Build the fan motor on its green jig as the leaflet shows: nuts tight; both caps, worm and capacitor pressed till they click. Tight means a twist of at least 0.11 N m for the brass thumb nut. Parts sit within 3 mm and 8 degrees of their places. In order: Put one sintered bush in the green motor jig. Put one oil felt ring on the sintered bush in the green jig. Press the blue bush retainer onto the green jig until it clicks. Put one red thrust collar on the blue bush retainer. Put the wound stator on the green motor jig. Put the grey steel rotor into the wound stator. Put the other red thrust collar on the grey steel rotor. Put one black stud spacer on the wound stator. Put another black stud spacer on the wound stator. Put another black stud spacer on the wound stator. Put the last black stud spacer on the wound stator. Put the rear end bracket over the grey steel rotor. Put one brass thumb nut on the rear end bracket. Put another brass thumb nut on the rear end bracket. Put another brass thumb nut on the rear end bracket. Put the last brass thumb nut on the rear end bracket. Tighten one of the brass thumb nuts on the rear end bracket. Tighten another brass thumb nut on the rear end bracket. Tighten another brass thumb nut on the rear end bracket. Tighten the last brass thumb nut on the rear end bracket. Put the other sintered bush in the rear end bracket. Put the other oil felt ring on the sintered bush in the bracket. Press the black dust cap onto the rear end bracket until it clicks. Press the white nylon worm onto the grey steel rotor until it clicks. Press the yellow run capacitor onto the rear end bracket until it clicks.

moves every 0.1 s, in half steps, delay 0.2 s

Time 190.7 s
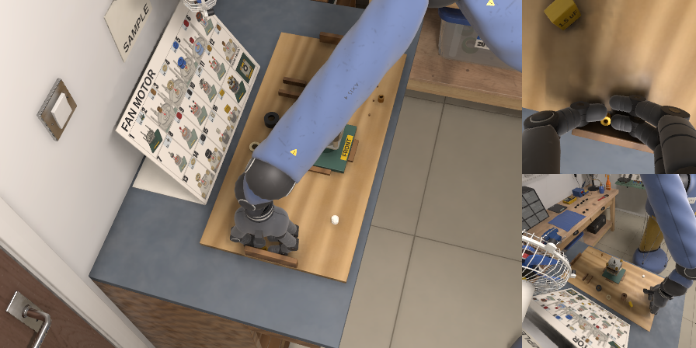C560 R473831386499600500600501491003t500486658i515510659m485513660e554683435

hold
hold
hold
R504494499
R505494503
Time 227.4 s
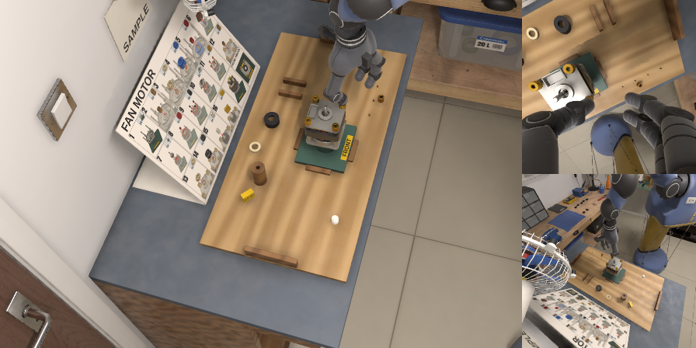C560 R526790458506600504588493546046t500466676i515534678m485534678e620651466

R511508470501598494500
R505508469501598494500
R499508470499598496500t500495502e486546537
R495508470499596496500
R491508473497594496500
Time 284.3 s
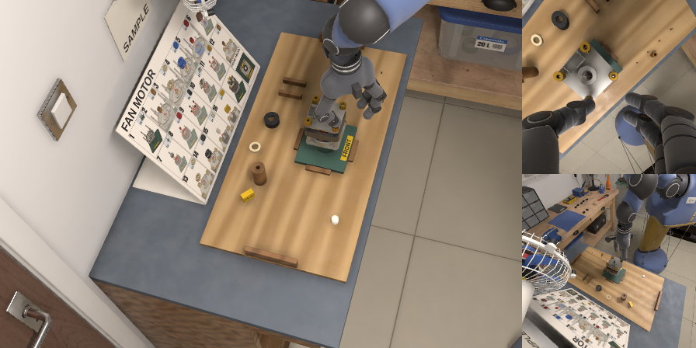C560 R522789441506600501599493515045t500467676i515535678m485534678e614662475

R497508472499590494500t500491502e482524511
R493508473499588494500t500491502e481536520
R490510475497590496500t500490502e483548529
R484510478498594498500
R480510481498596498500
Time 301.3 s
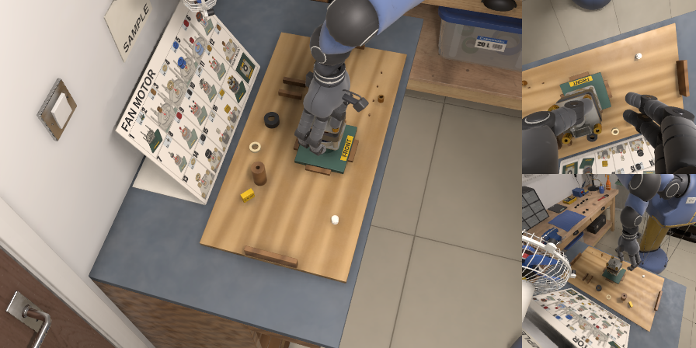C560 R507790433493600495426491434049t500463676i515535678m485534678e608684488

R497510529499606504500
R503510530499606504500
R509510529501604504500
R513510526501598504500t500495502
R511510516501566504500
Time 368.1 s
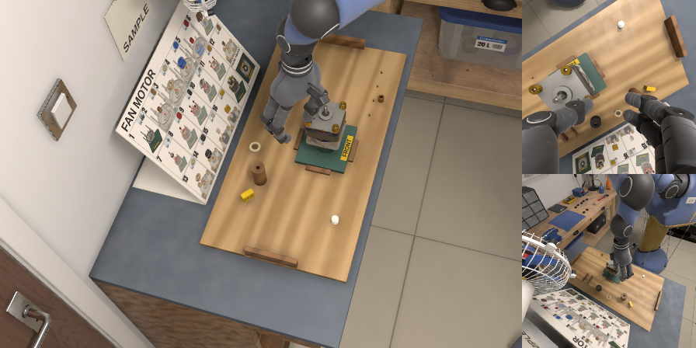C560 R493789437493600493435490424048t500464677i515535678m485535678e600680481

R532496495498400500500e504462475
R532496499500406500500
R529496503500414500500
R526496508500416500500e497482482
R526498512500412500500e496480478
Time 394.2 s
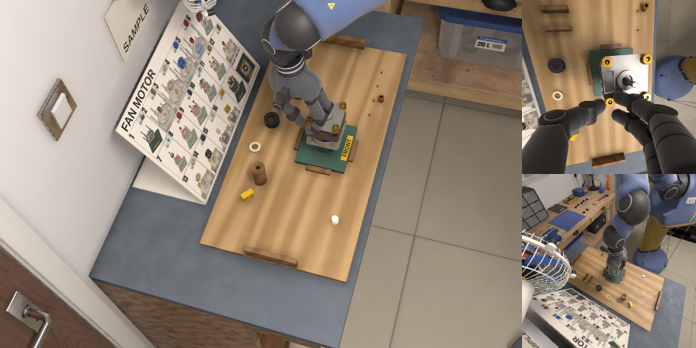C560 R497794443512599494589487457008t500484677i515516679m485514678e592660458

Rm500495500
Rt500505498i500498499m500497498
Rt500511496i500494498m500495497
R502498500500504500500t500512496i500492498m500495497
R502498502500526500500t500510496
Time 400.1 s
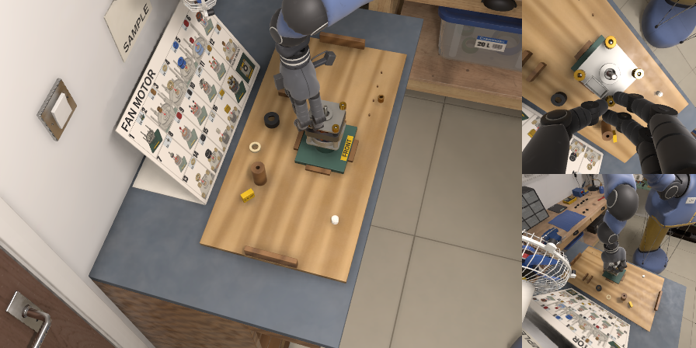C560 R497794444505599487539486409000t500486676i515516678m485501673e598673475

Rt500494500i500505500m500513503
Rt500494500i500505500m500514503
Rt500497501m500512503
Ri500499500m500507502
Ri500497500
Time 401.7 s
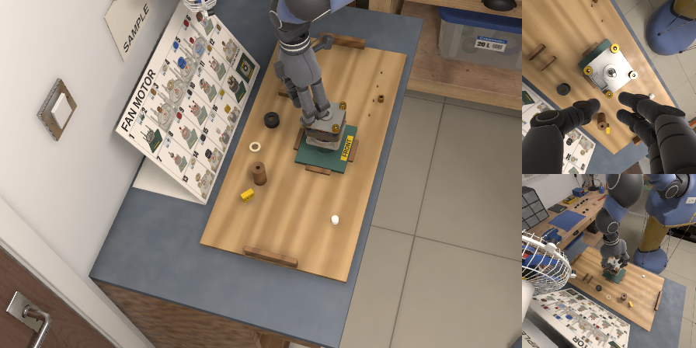C560 R497783446504599489565489425038t500469677i515529678m485529678e602664469

R506496525504398511500e498456452
R506496525504396511500
R509496527506396509500
R509496527505396507500
R506496525505398505500
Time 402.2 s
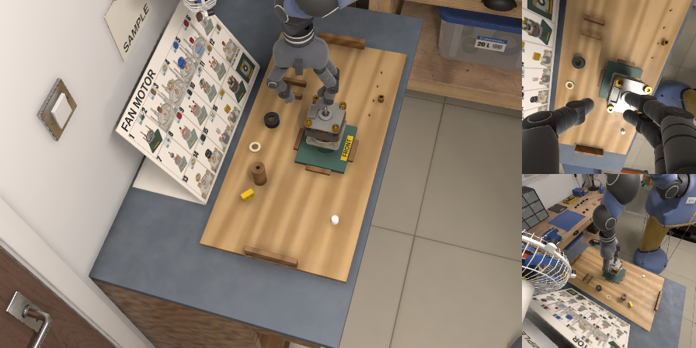C560 R498783454502600496600499509047t500465677i515534678m485534678e604651457

R506496525505398505500
R507496527507398505500
R509494527509398503500
R508494523508400501500
R508496523508404499500e490494479
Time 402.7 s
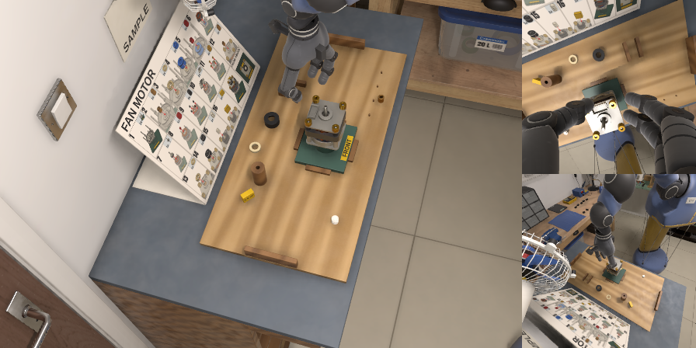C560 R499783461499600503550498586047t500465677i515534678m485534678e603642443

R506496525508406499500e495506505
R507498527508408497500e498508511
R507504517508430497500e494512513
R505514505504468499500e490520524
R502518500e487524531
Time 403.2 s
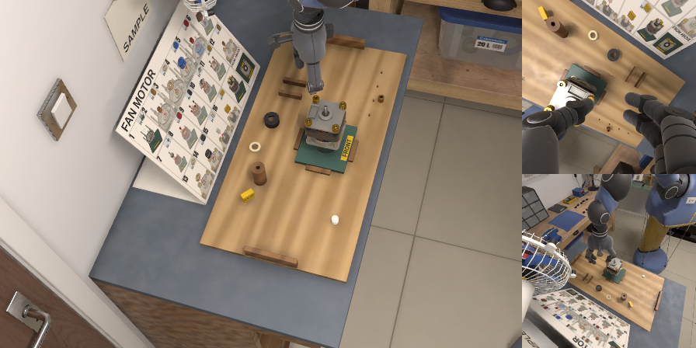C560 R501784468497600508472491596047t500464677i515534678m485534678e603640440

R502516498500500500500e487526531
R504510497e488522524
R504502497
hold
hold
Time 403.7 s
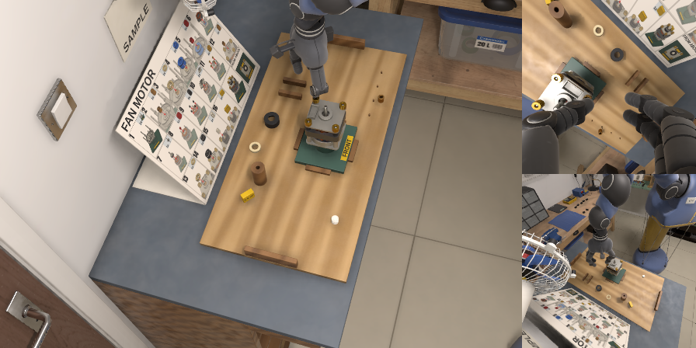C560 R500788468496600509469491594047t500464677i515534678m485534678e603644446

R504498499
R502508500e489518516
R504516499500506500500e490530534
R514512502500538500500e497536551
R525510504502572500500t500499500e499536551
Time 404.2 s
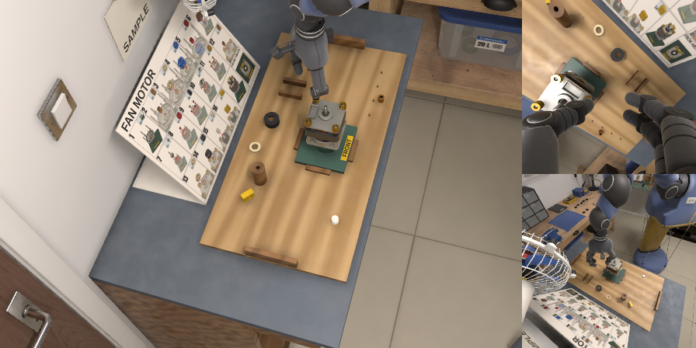C560 R501789467497600508473491596046t500465676i515534678m485534678e603646449

R531508501502592500500t500498501
R534508494502602500500
R533508490504608499500t500497501
R532508484504608497500
R527508479503606495500t500496502
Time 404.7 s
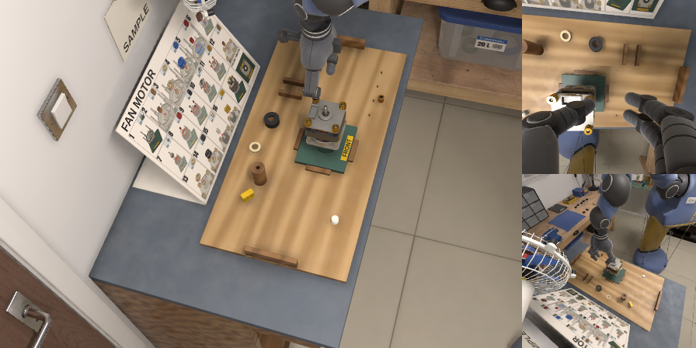C560 R508789466503600507549493587046t500466676i515534678m485534678e608653462

R522508474501604496500
R518508473501602496500t500495502
R513508471501598496500
R509508472501592496500t500494502
R503508473501586496500t500493502e485532519
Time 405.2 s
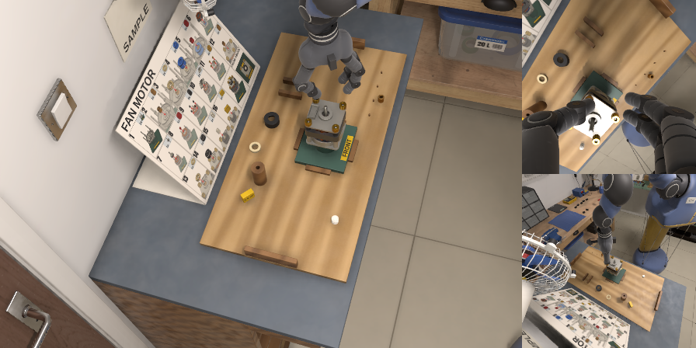C560 R512789459507600500600493504046t500466676i515534678m485534678e610663474

R499508472499586494500e482530515
R493508471499592494500t500493502
R487508474497596496500t500493502
R484510476497596496500
R480508481496596499500
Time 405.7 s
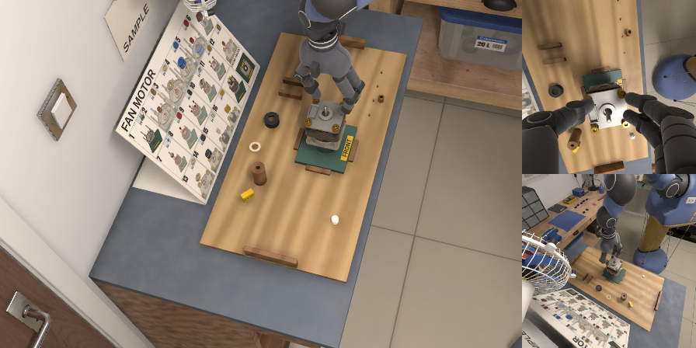C560 R510789453505600495576493435047t500465676i515534678m485534678e610672481

R477510484496596499500t500492502
R476510490496596499500
R472510493496596499500
R472510501496598499500
R472510505496600501500
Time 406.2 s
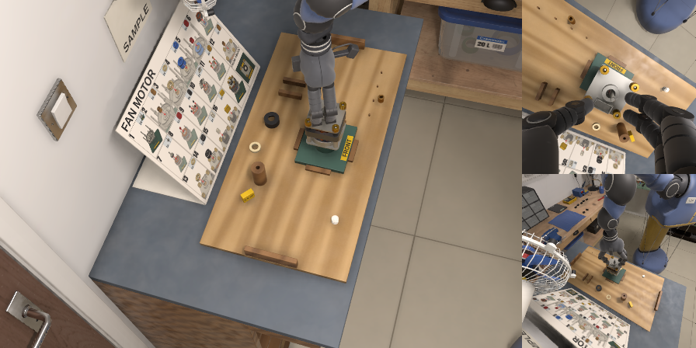C560 R503789450499600492498492400048t500464677i515534678m485534678e608684488

R474510513496600501500
R477510518496600503500
R481510521498602502500e497540519
R486510525498604502500
R491510528498604502500
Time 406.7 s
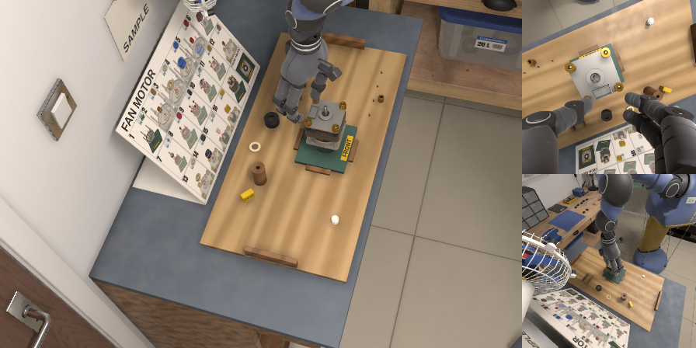C560 R496789454493600495419492442049t500463677i515534678m485534678e606692491

R497510529499600504500e503530516
R503510528499596504500t500494501e506520513
R506510525501594504500e507502505
R510510525501592504500e506492499
R514510522501590504500t500494502e505502503
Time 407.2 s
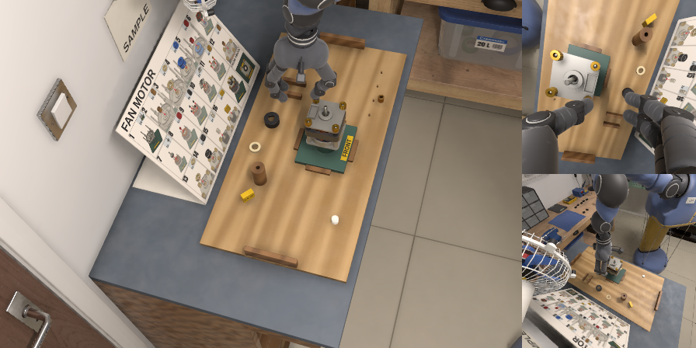C560 R495789461492600502404492527048t500464676i515534678m485534678e605694492

R513510516501564504500
R507508505503528504500
hold
R502510498
hold
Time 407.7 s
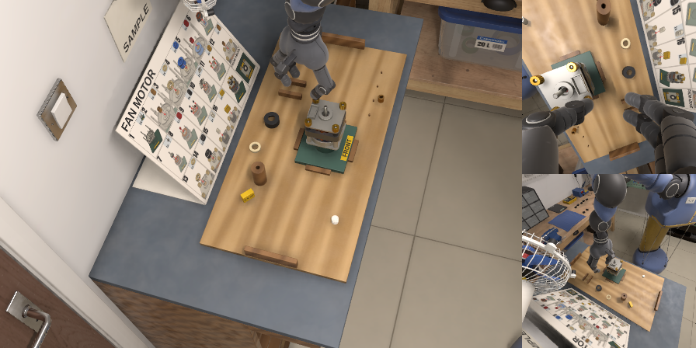C560 R497789465493600506425491566048t500464676i515534678m485534678e606692491

R502502498
R502494498e503488495
R499490492501476504500e507464485
R497492480500442502500e507464485
R496492474500420502500t500498501e502478489
R495494472500408502500t500504499e503486493
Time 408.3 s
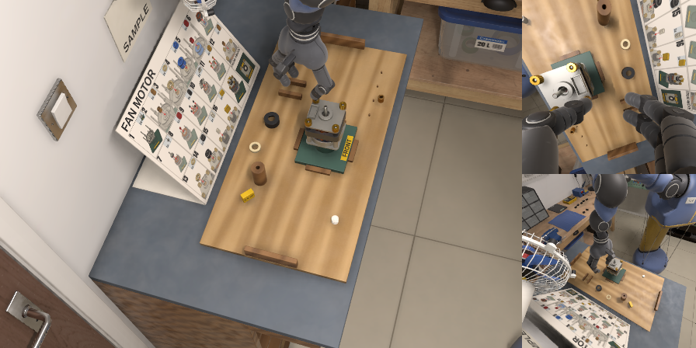C560 R496789464492600505417491556052t500460678i515534678m485534678e607686488

R497496472498400502500t500505499e501486492
R505496471498398500500
R511496470500398500500t500502499
R515496471500398502500
R520496476498404500500
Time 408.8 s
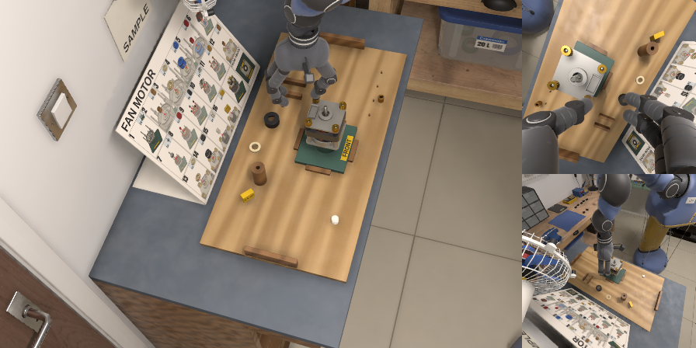C560 R495788456491600497405491472049t500463677i515534678m485534678e608679485

R523496480498412500500
R524498484500412500500e498486488
R529496489500406500500e497480482
R531496491500402500500e498468474
R532494497500402500500e499460468
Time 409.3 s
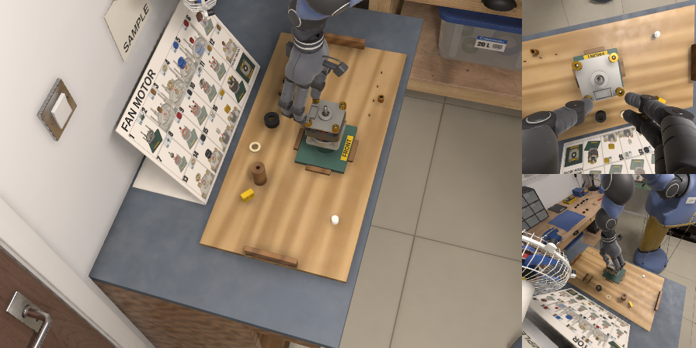C560 R500788451495600492460491409048t500464677i515534678m485534678e610673481

R533496500500402500500e496458462
R532498507500400498500e493456457
R531498513500400498500e490454451
R527496518500400500500e489454449
R522496523500400500500e487456445
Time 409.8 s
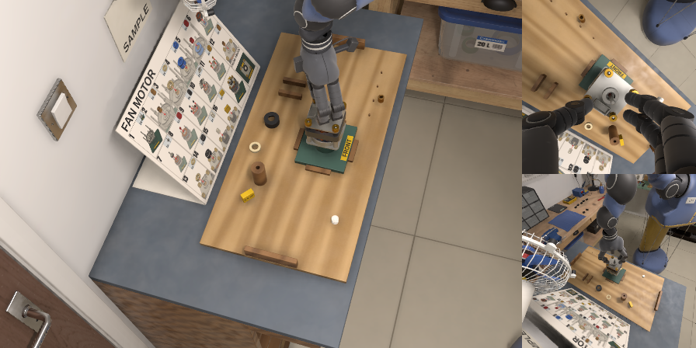C560 R508788451504600492548491413048t500464677i515534678m485534678e610660470

R519496525500400500500e484460444
R513496526500400500500e482464442
R509496529500400500500e480466441
R503496530500400500500e475470439
R497496529500398500500e474474442
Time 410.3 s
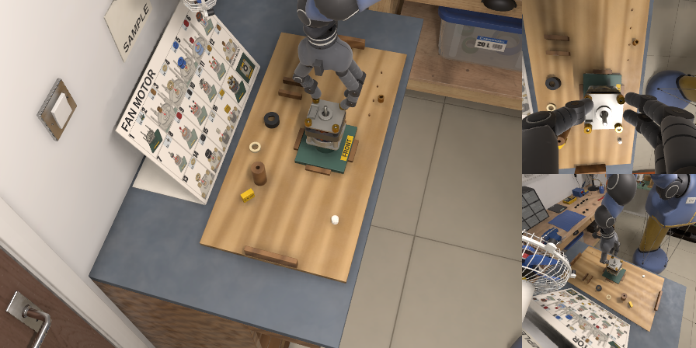C560 R512788458509600500599491495048t500464677i515534678m485534678e607647454

R493496528500398502500e474478444
R488496524500400502500
R485496521500402502500e478494465
R480496516500404500500e482504487
R476496512500402500500e486508500
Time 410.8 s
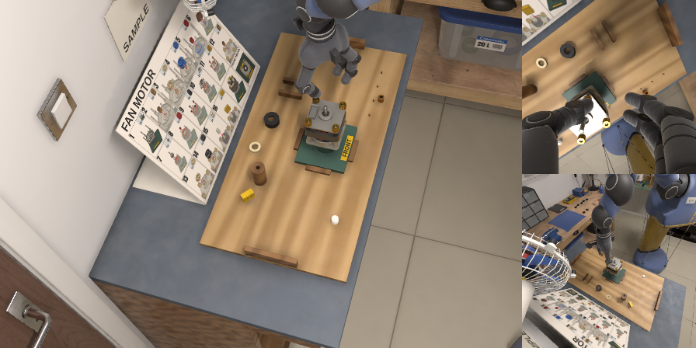C560 R510788465506600507570491571048t500464677i515534678m485534678e602640439

R473496509500400502500e487508504
R472496503500398502500e489508504
R475496496500404502500e489510504
R485496494500438500500e491510506
Re491510508
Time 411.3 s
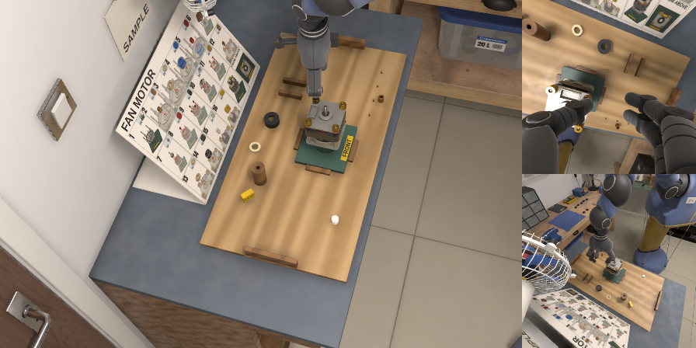C560 R502788468498600510486490599048t500464677i515534678m485534678e600641438

hold
hold
R504508499
R504516499500506502500e492526536
R514512500500540500500e502534559
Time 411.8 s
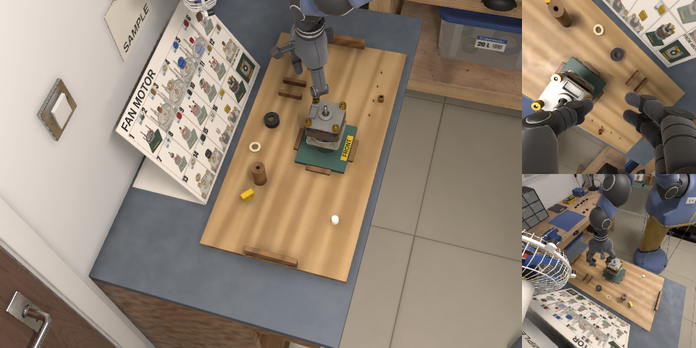C560 R501788467497600509469490594048t500464677i515534678m485534678e600641439

R525510504500576500500
R531510501502596500500
R532508495502606500500
R532508488504610499500t500498502
R529508483504608497500
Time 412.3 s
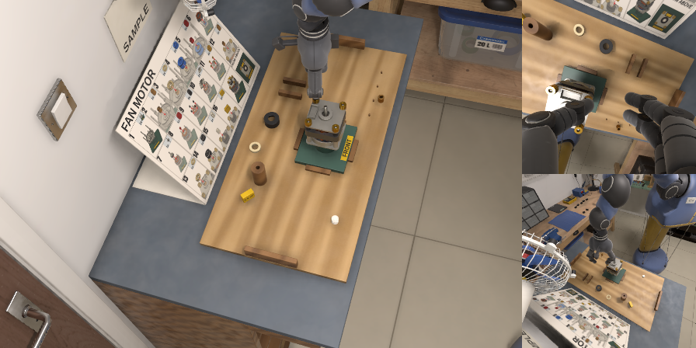C560 R506790467501600508523492597047t500465676i515534678m485534678e605647453

R527508479504606497500
R522508476504606497500t500496502
R518508473501604496500
R511508472501602496500
R507508470501602494500t500495502
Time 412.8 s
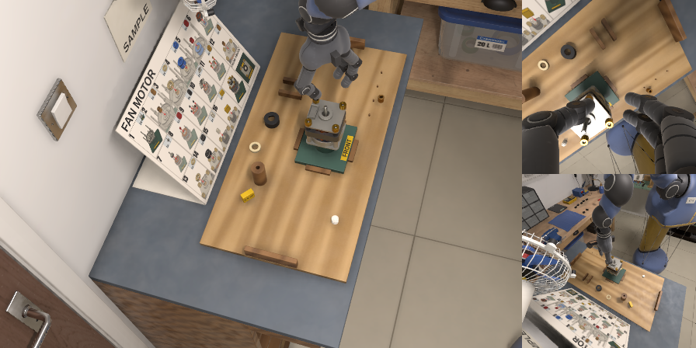C560 R512790462506600503593494536046t500466676i515534678m485534678e610656466

R503508469499600494500
R497510472499594496500t500494502
R494510475499586496500
R490510477497586494500t500494501e483536521
R484510478495590495500t500493501e484538523
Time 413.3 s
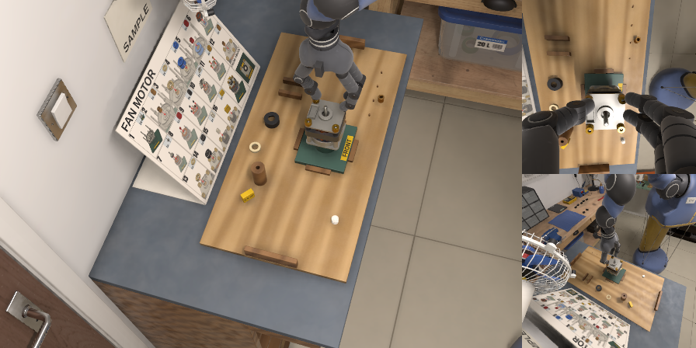C560 R511790455505600497587494451046t500466677i515534678m485534678e611667477

R480510481495596497500e485552533
R477510486496598499500
R474510490496600499500
R473510495496600499500
R472510501496600499500t500494502
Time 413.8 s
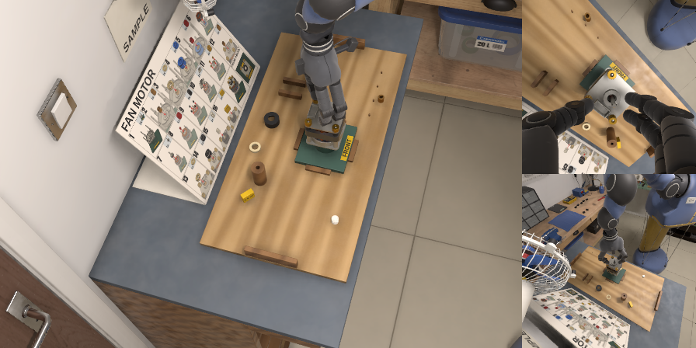C560 R505790450500600492520492402047t500464676i515534678m485534678e609677484

R473510507496602501500
R476510512496604503500
R479510518496604503500
R484510523496604503500
R488510526496606503500e498548525
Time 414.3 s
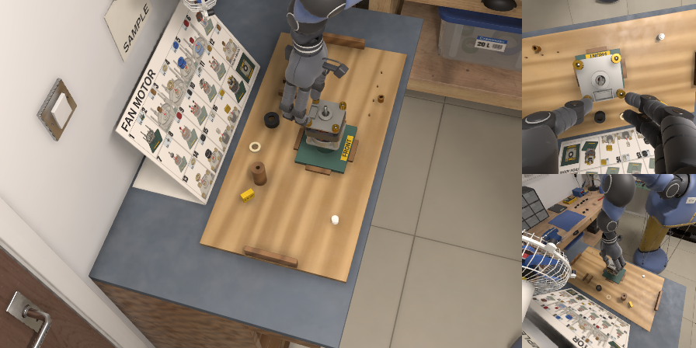C560 R497789452494600495434492425049t500463677i515534678m485534678e606688489

R493510528497606505500e500542522
R499510529499606504500t500495502
R505510530499606504500
R511510527499602504500e502524512
R512510524501596504500e503514508
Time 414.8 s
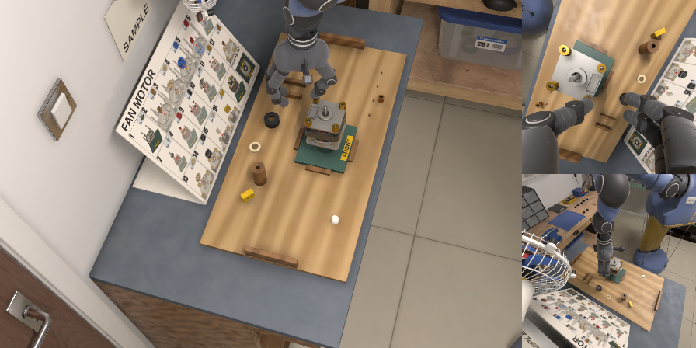C560 R495789460492600501401491511048t500464677i515534678m485534678e605694492

R513510516503574504500e501516508
R507510507503538504500e500520510
Re501514508
hold
hold
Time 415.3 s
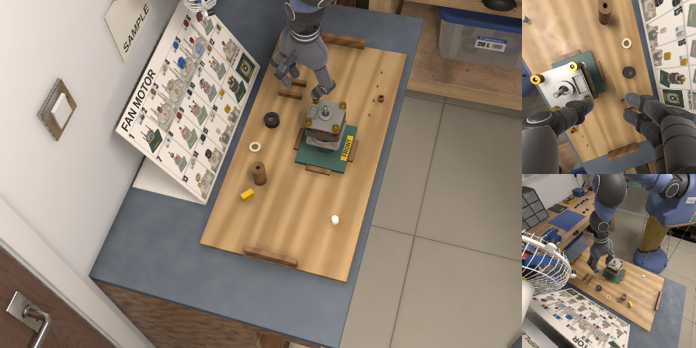C560 R497789465494600506425491565048t500464677i515534678m485534678e605694492

R502500498e504500501
R499492496501498504500e507478493
R498490488501468504500t500495501e508466486
R496492478500434502500t500497500e506472489
R496492474500416502500t500503499e503484493
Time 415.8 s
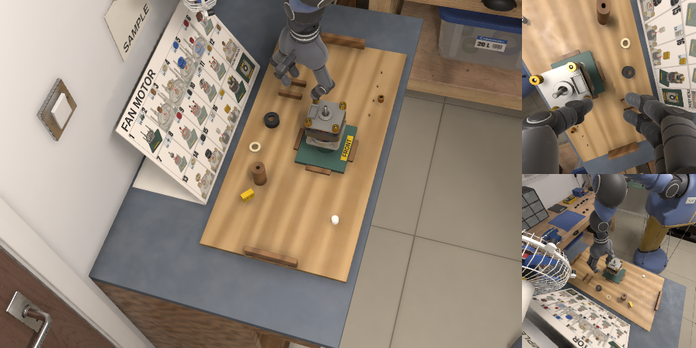C560 R496789465493600505423491563051t500461678i515534678m485534678e606689490

R497494472500406502500t500504499e501488494
R499496472500400502500t500504499e503484491
R507496468498396500500
R513496469498396500500
R518496473498396500500
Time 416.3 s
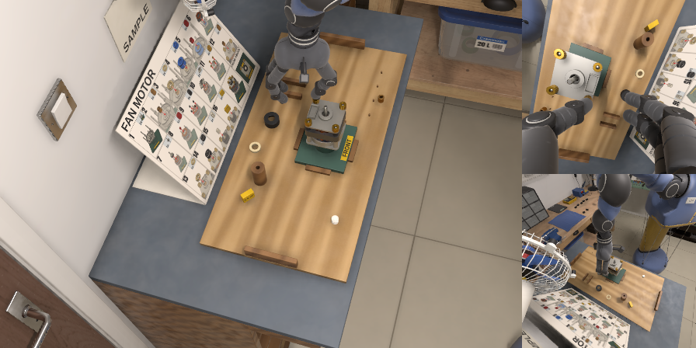C560 R495789457490600499402490485049t500463677i515534678m485534678e608682487

R522496476500396500500e501472482
R527496479500400500500e500466478
R528496485498406500500e500468478
R529496489498412500500e500484488
R530498495500410500500e498484486
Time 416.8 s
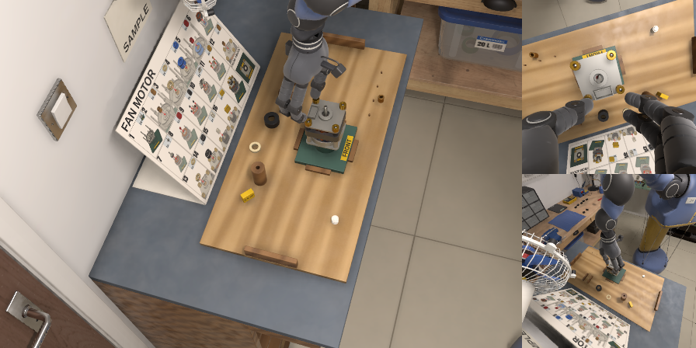C560 R499788451495600492455491411048t500464677i515534678m485534678e609673481

R531498501500406500500e496470474
R531496505500402500500e496458462
R530494509500400500500e493456457
R529496513500400500500e490456453
R526496520500400500500e487454447
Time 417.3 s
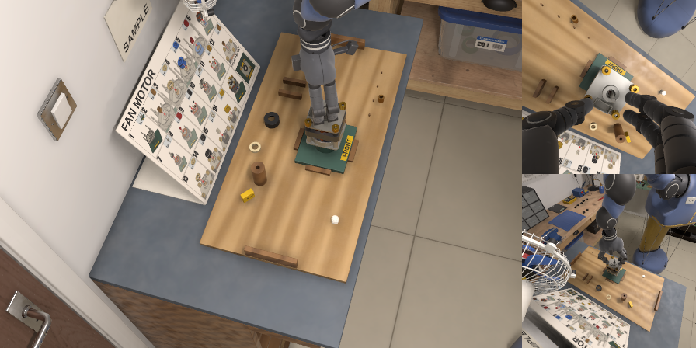C560 R507789451503600491538491408048t500464677i515534678m485534678e610663474

R522496523500402500500e487456445
R517496526500402500500
R511496529500400500500
R507498529500400500500
R501496528500398502500
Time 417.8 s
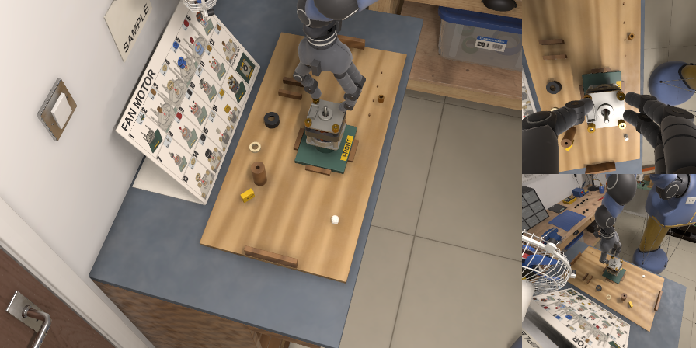C560 R512788457509600497596491475048t500464677i515534678m485534678e608650459

R495496529500398502500
R489496528500394500500
R484496525500392500500e469480438
R479496520500394502500e473484450
R476494514500398502500e481496475
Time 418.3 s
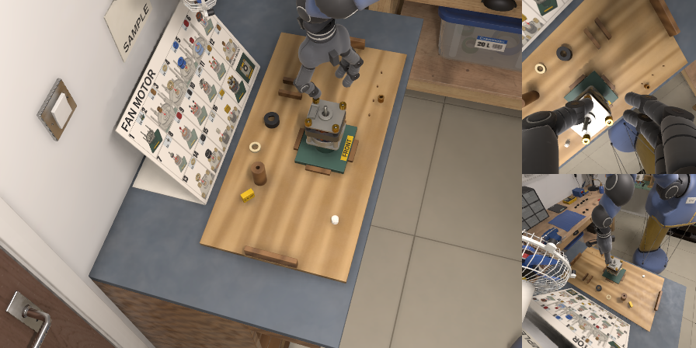C560 R510789465507600506569491572048t500464677i515534678m485534678e603642443

R475496508500400502500e487506496
R474498504500398502500e489510504
R471496499500398502500e489508506
R481496495500426502500e489508506
R493496497500468500500
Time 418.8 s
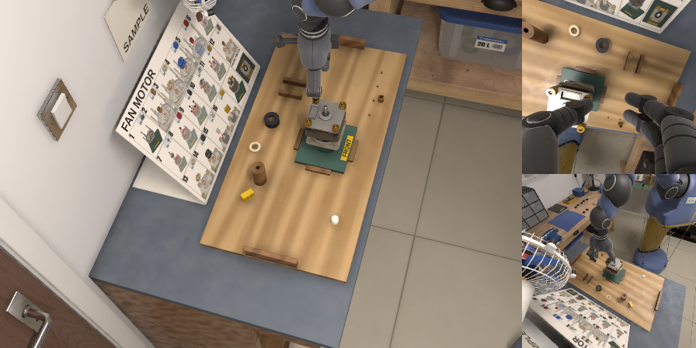C560 R503789468499600510492490599048t500464677i515534678m485534678e600641438

hold
hold
R504508499500500502500e494518521
R506518499500506502500e495528539
R514514500500540500500e499534555
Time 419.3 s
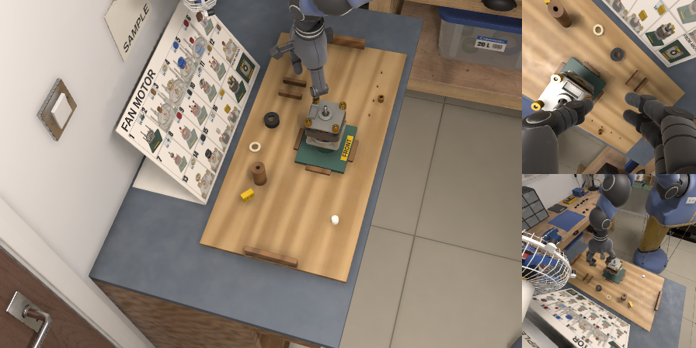C560 R501789468497600509469490594048t500464677i515534678m485534678e600641439

R525510502500576500500
R531510501502596500500
R534508494502604500500t500498501
R532508488504608499500
R529508483504610497500t500497502
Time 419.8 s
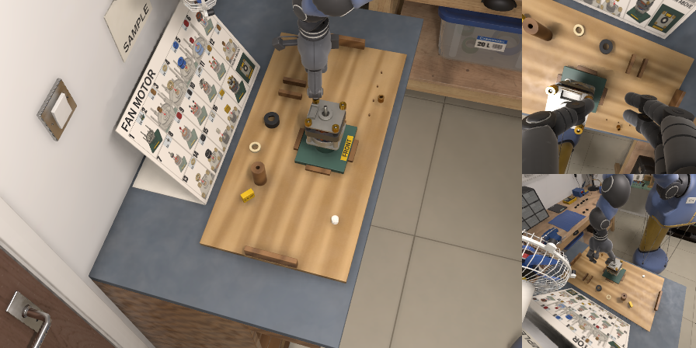C560 R506790467502600507532493594046t500466676i515534678m485534678e605647453

R527508477504608497500
R522508474501604496500t500496502
R518508473501602496500t500495502
R513508469501602496500t500494502
R507508468501602496500
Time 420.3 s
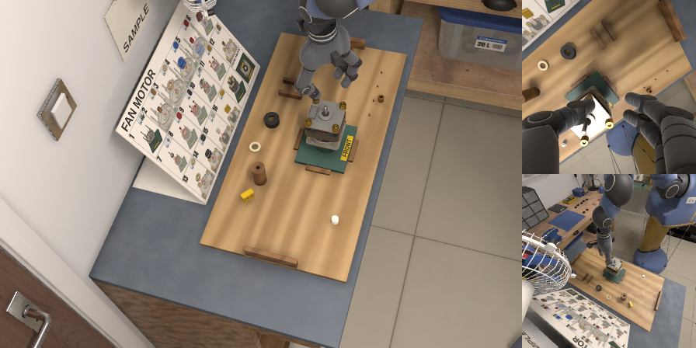C560 R512790461506600502596494528045t500467676i515534678m485534678e609656466

R501508469499600494500t500494502
R495508472499594494500t500493502
R494508475497586494500
R490508477497586496500e486536523
R484510478497590496500t500492502e486538523
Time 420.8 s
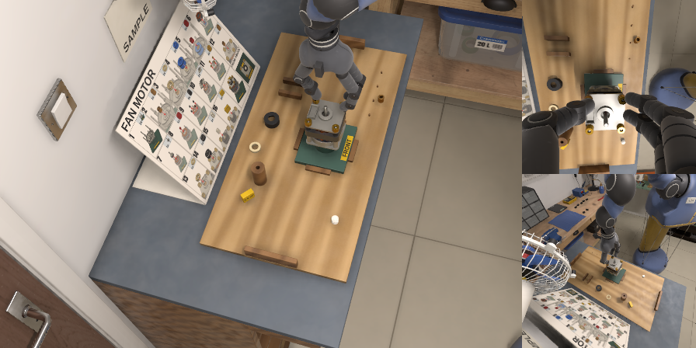C560 R511790455506600496587493451046t500466676i515534678m485534678e610668478

R480510479497594496500e485550531
R477510486496598499500e488562539
R474510492496600499500
R473510497496602499500
R472510501496602501500t500492501
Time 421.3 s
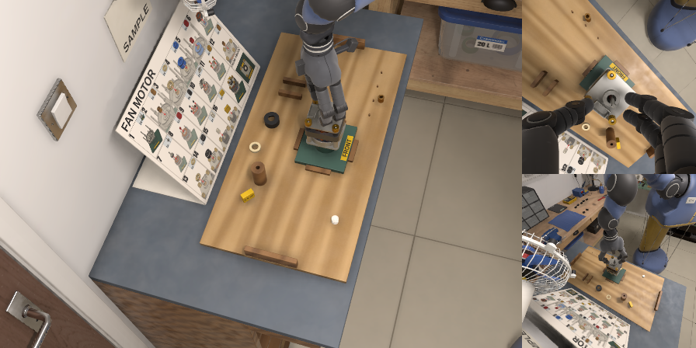C560 R505790450500600492512492401047t500465677i515534678m485534678e609677484

R473510507496600501500
R476510512496600501500
R479510518496602503500
R484508523496604503500
R488508526496604503500t500493502
